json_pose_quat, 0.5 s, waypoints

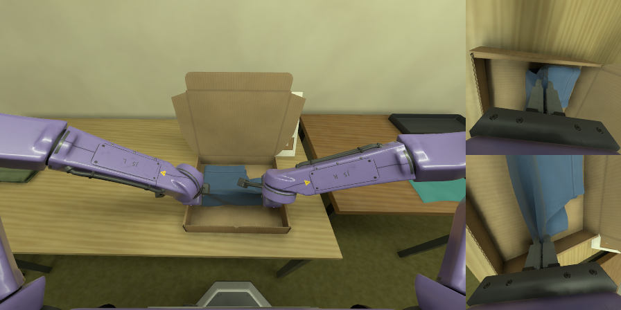R 432 -115 101, 40 -1 -91, 91 -2 40, 7. L 437 117 102, 40 -1 -91, 91 -2 40, 9. Base. Head 0 48. Camera 129 0 642, 67 0 -74, 0 -100 0
{"right": {"position": [0.432, -0.115, 0.101], "rotation": [0.149, 0.699, 0.685, 0.143], "gripper": 0.007}, "left": {"position": [0.437, 0.117, 0.102], "rotation": [0.147, 0.700, 0.684, 0.145], "gripper": 0.009}, "base": [0.000, 0.000, 0.000], "head": [0.002, 0.839]}

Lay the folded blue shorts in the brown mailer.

{"right": {"position": [0.398, -0.114, 0.064], "rotation": [0.130, 0.703, 0.688, 0.125], "gripper": 0.005}, "left": {"position": [0.403, 0.118, 0.064], "rotation": [0.129, 0.703, 0.688, 0.127], "gripper": 0.005}, "base": [0.000, 0.000, 0.001]}
